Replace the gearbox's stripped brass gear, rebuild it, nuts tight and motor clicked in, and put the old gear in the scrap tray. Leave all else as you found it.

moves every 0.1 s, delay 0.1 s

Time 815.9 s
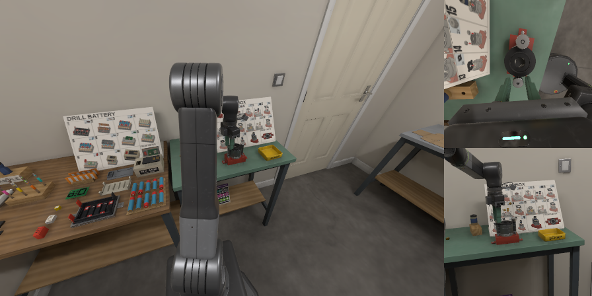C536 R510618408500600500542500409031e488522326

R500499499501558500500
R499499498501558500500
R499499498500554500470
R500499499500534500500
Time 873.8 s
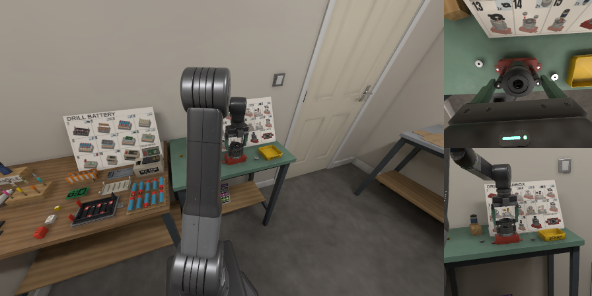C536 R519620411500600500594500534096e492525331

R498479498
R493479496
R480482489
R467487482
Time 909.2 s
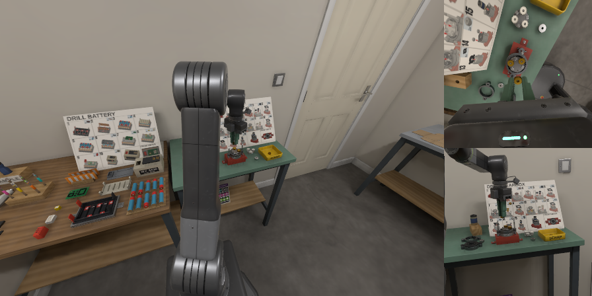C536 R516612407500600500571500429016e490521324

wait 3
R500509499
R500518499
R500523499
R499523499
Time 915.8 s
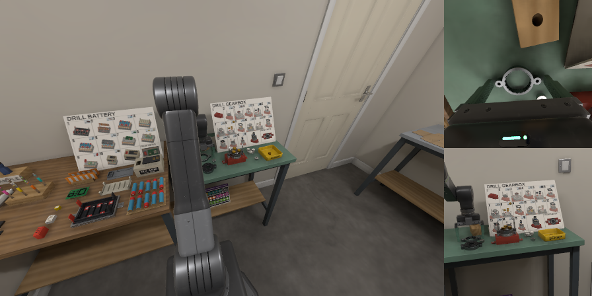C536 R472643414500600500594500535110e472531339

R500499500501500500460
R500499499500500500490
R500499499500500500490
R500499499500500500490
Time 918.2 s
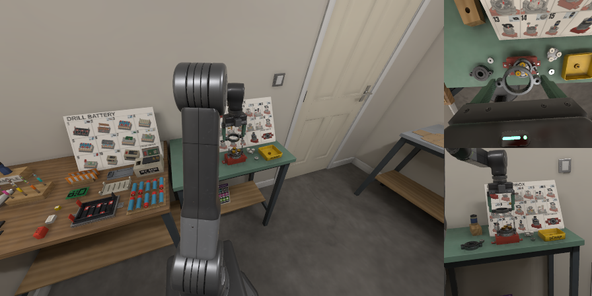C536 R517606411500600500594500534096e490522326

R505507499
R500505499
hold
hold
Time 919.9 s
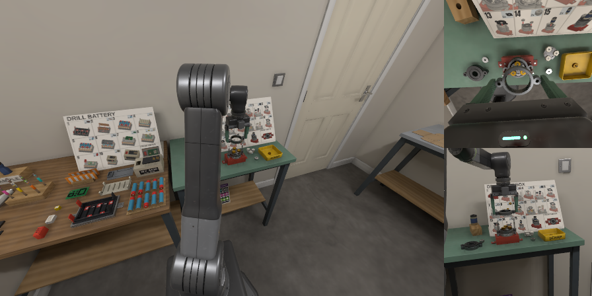C536 R519609411500600500594500534096e492523327

R500513498
R500510498
R500507498
R499505499500498500500
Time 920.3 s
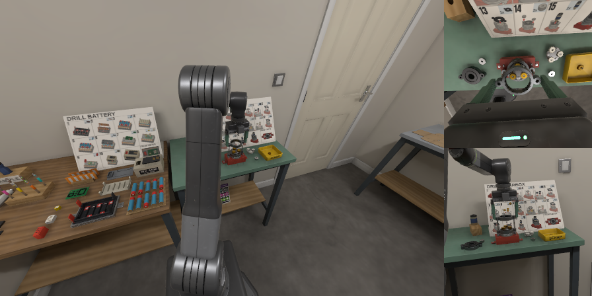C536 R519616411500600500594500534096e492523328

R499505499500497500500
R499505499
R499504499500500500500
R499503499500502500500
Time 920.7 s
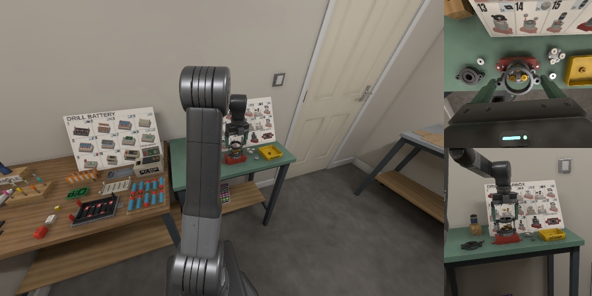C536 R519618411500600500593500536096e492524329

R499501499500504500500
R500500498500505500500
R500500499500505500500
R499499499500505500500
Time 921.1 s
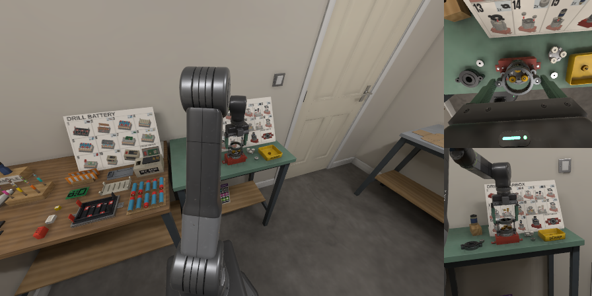C536 R519619411500600500595500532096e492524330

R499499499
R499499499501500500500
R500499499501497500500
R500499498500497500500
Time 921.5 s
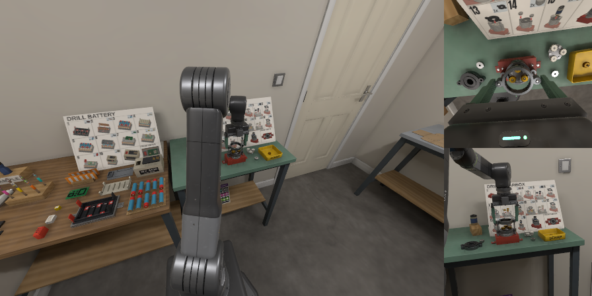C536 R519620411500600500596500528096e492524330

hold
R500499499500499500500
hold
hold
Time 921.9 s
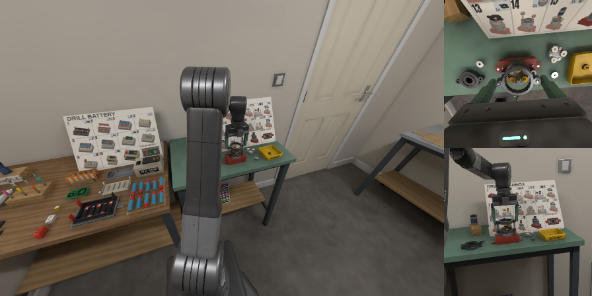C536 R519620411500600500595500531096e492524330

hold
R499500499
R499503499
R499504499
R500504499
R500504499
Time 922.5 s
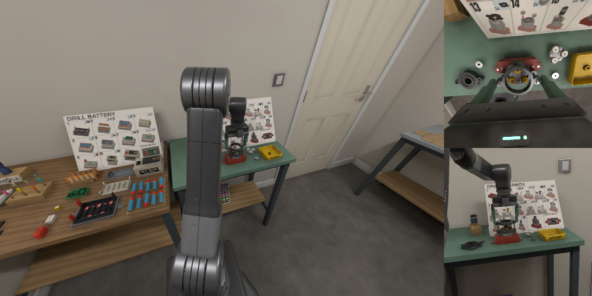C536 R519621411500600500595500531096e492524331

R500504498
R499503498
R499503499
R499504499
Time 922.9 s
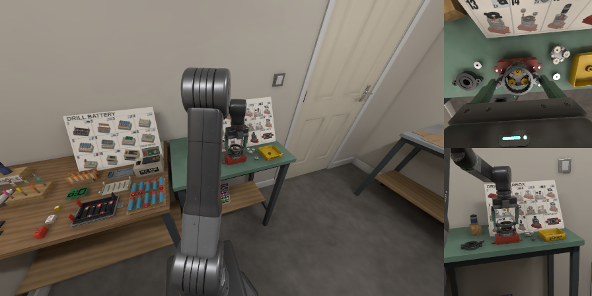C536 R519623411500600500595500531096e492525331

R500505499
R500504499
R500504499
R499504498
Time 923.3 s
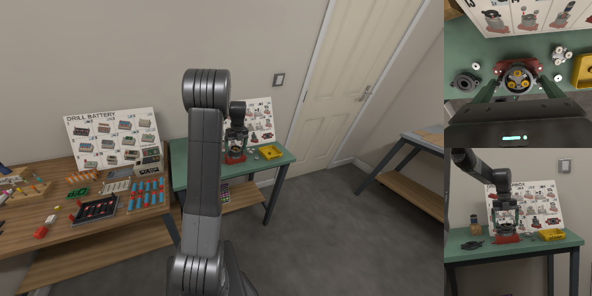C536 R519626411500600500595500531096e492525332

R499503499
R499501499
hold
hold
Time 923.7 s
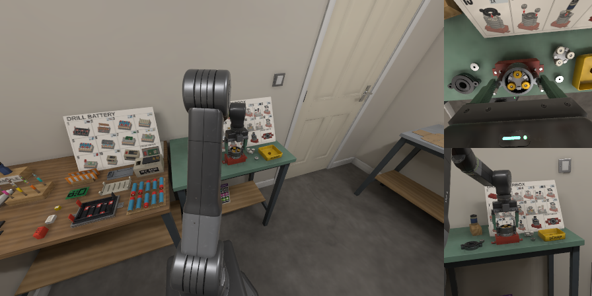C536 R519628411500600500595500531096e492526333

R500500499500500500514
hold
hold
hold
hold
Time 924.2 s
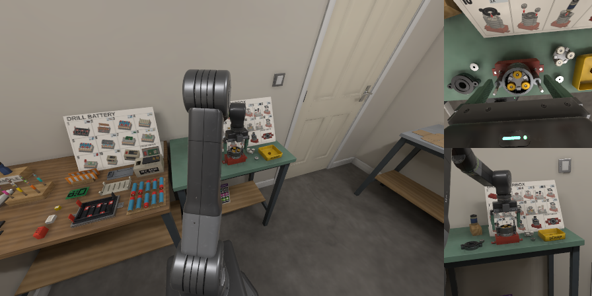C536 R519628411500600500595500531110e492526333

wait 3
R499490499
R499480499
R500472498
R500471498
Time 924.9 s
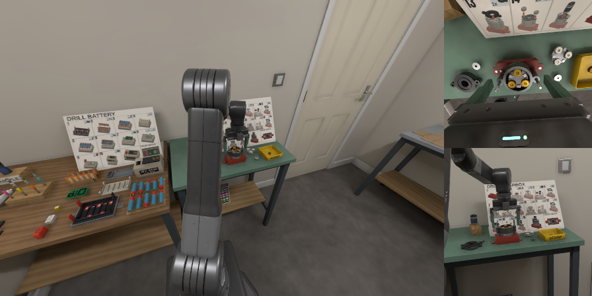C536 R519624411500600500595500531110e492525332

R502474500500502500500
R505481503500506500460
R514489510500517500460
R524497517500528500460
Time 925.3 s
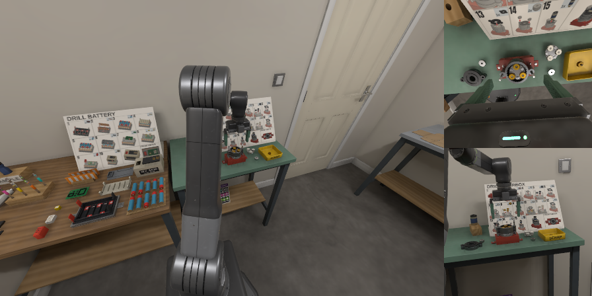C536 R520613412500600500596500528110e492523329

R534508523500539500460
R539517527500546500500
R537525526500544500500
R532529522501537500500
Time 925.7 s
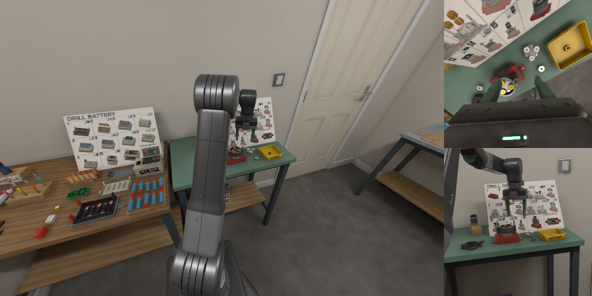C536 R533616421500600500597500475070e499531340

R522529515501526499500
R513528508500516499500
R505522503500507500500
R501515500501502500500
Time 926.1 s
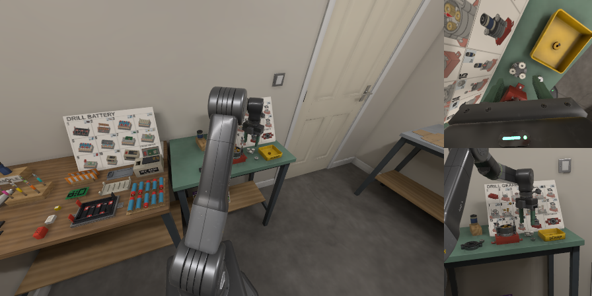C536 R544629428500600499578500438062e505540350

R499506499
R499501499
hold
hold
hold
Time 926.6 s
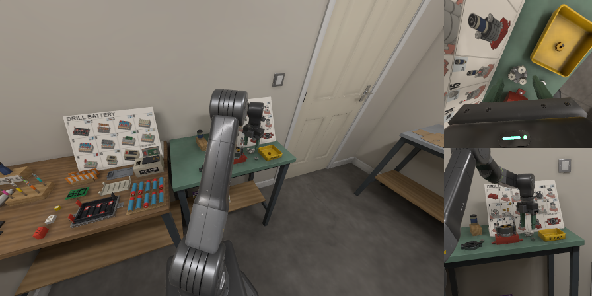C536 R544633429500600500577500436062e505541351

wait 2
R499504499500501500500
R500510499
R500515499
R500515499
R499513499
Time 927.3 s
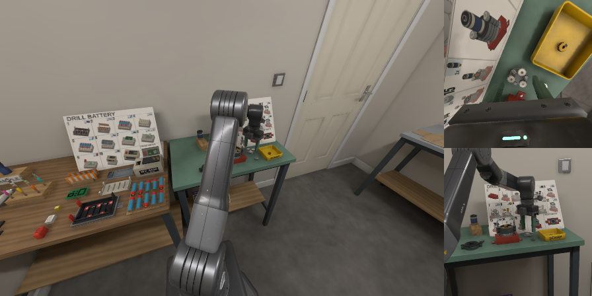C536 R544637429500600500577500436062e506542352

R499509499
hold
hold
R500499499500500500483
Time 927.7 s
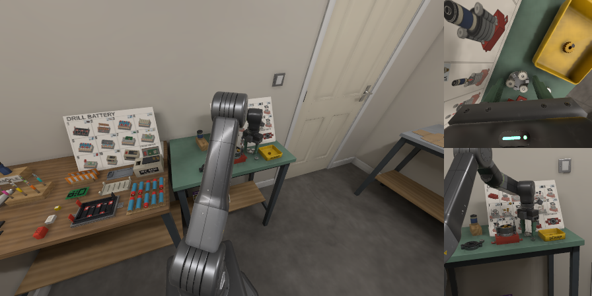C536 R544642429500600500577500436062e506544353

hold
hold
hold
hold
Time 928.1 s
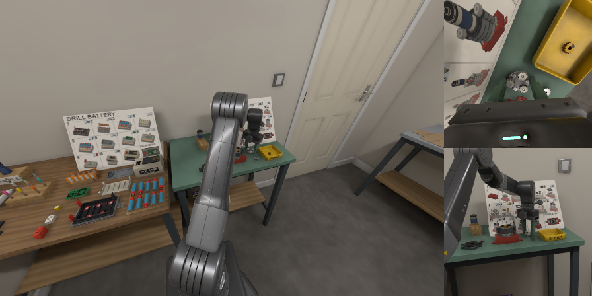C536 R544642429500600500577500436049e506544354

hold
R499491499
R498481498500500500506
R497467497500497500500
R495458496500493500500
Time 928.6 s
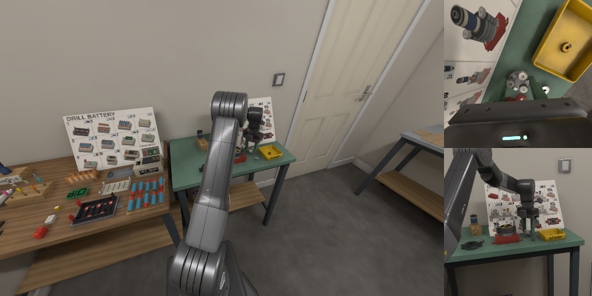C536 R544638429500600500577500436048e506543352

R490450493500484500500
R484448488500474500500
R478452483500463500500
R473461480500454500500
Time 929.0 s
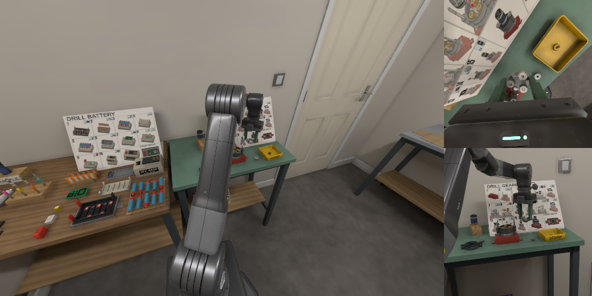C536 R540619426500600500589500455048e502535345

R470472479500449500500
R469481478500449500500
R471491479500451500500
R474498481500455500500
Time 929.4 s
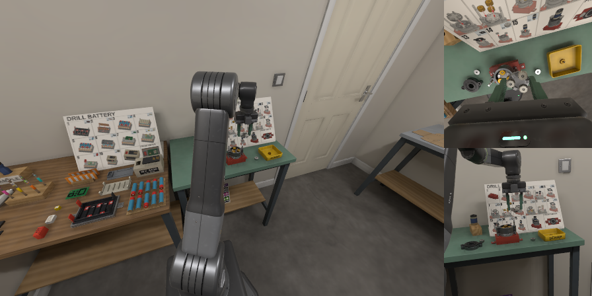C536 R528606418500600500597500525048e496526333

R479504484500464500500
R484507488500474500500
R491509493500485500500
R497509497
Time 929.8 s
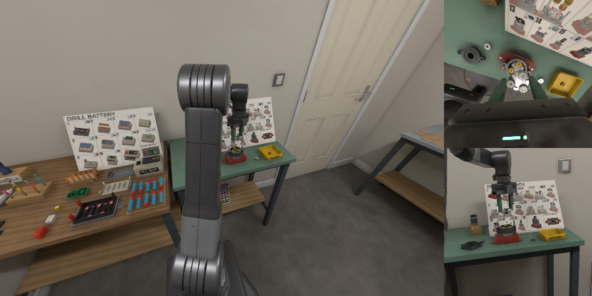C536 R519607411500600500570500571048e492522327

R499505498500499500500
R500501499
R500499499
hold
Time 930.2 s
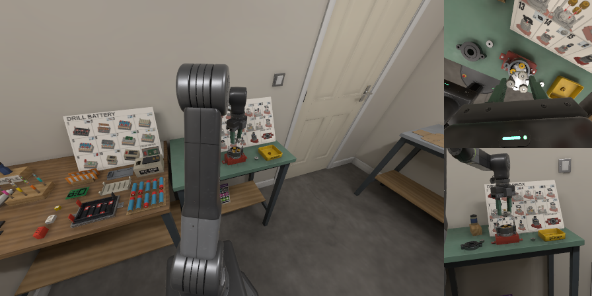C536 R519610411500600500566500575048e491522327

hold
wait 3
R499508499
R499518499
R499524499
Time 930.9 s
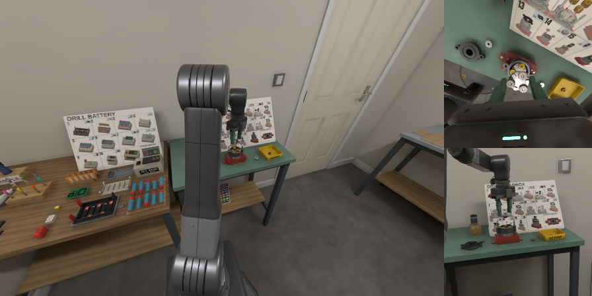C536 R519613411500600500566500575048e492523327

R499523499
R500518500
R500512499
R500509499
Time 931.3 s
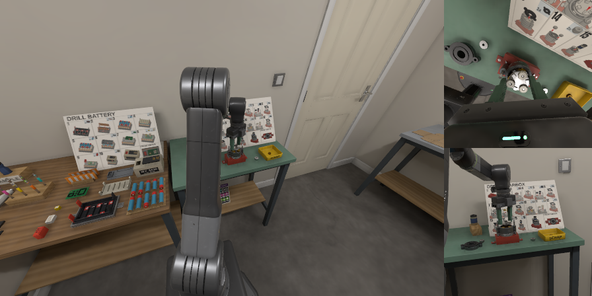C536 R519622411500600500566500575048e492524331

R499507499
hold
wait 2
R500499498500500500510
R500499498500500500508
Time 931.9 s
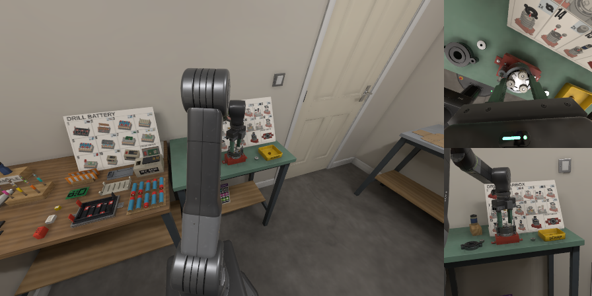C536 R519625411500600500566500575048e492525332

hold
hold
hold
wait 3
R499490499
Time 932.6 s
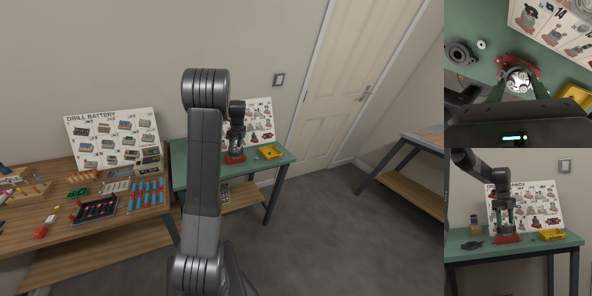C536 R519625411500600500566500575056e492525332

R499480499
R499473499
R497472497500501500500
R486476492500505500500
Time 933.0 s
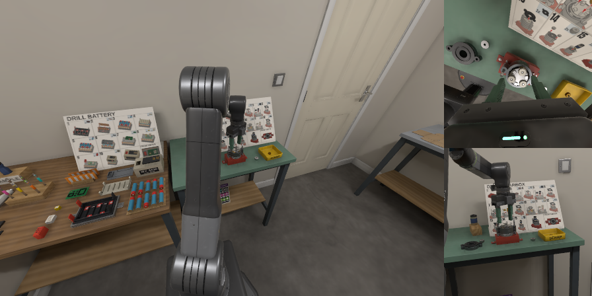C536 R518618411500600500566500575056e492524329

R474481486500510500540
R461490479500514500540
R453498474500517500540
R451507473500518500540
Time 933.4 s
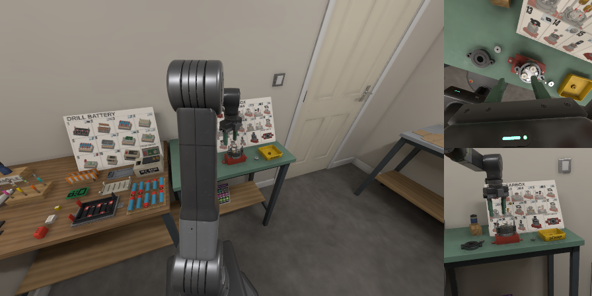C536 R508610406500600500576500565056e488520321

R453515474500517500540
R457525477500516501535
R463533480500514501500
R475536486500509500500
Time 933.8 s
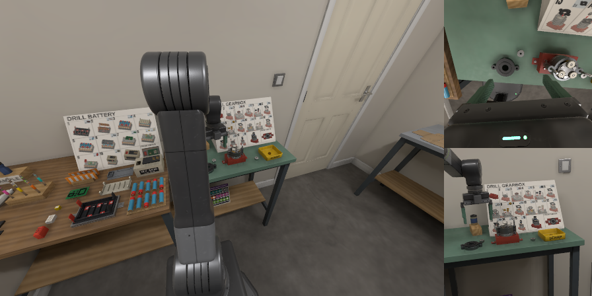C536 R489616395500600500590500544110e482517313

R485534492500505500500
R494526496
R498517498500501501500
R500507499
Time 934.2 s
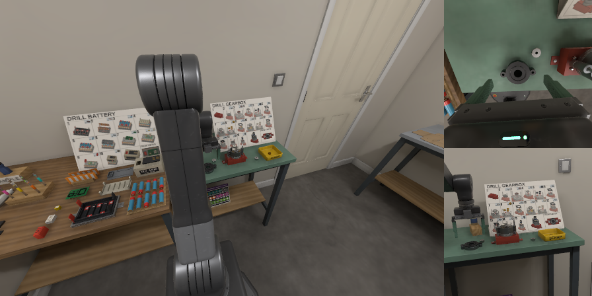C536 R481631391501600500593499536110e479518316

R500502499
hold
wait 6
R501499500
hold
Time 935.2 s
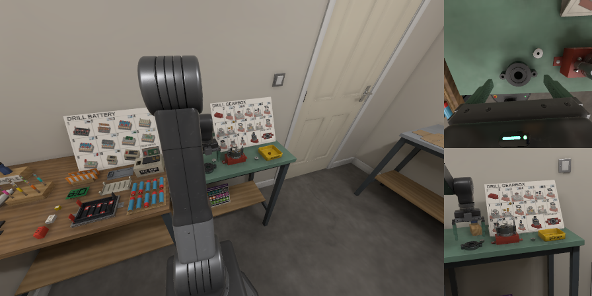C536 R481633391500600500594500535110e478518317

hold
R500500499
hold
R500501499
R500506499
R500513499
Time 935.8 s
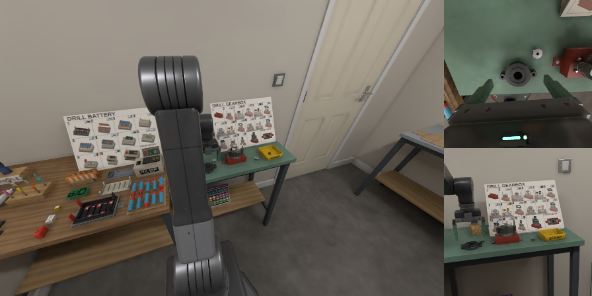C536 R481633392500600500594500535110e478518318

R500518499
R500519499
R500516499
R500512499
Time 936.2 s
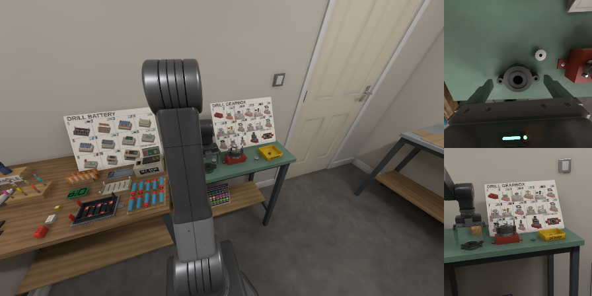C536 R481640391500600500594500535110e478520322

R500506499
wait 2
R500499499500500500460
R500499499500500500460
R500500499500500500460
hold
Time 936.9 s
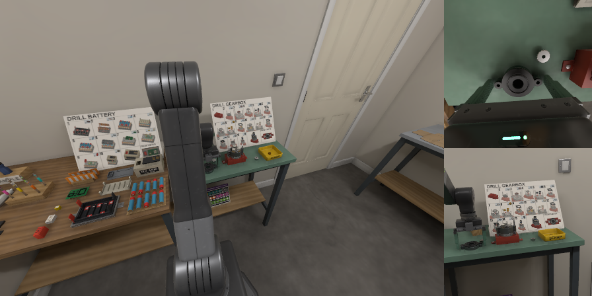C536 R481643391500600500594500535110e477521324

hold
R500499499500500500490
R500499499500500500490
R500499499500500500490
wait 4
R500490499
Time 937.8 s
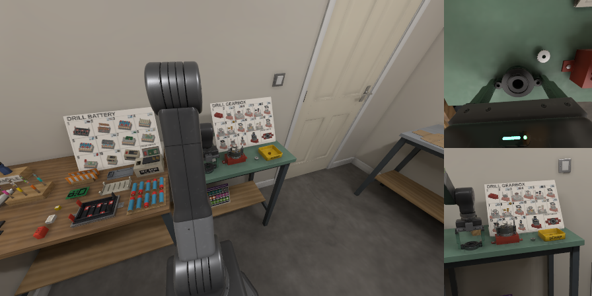C536 R481643391500600500594500535096e477521324

R501480500
R504466501
R508456503
R514452507
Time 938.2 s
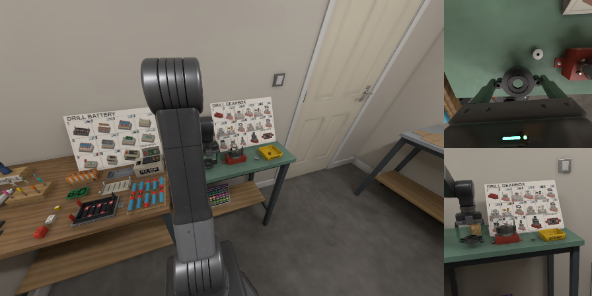C536 R482633392500600500594500535096e478519319

R521454510500501500500
R528458513
R534463516500501500500
R538470519500502499500
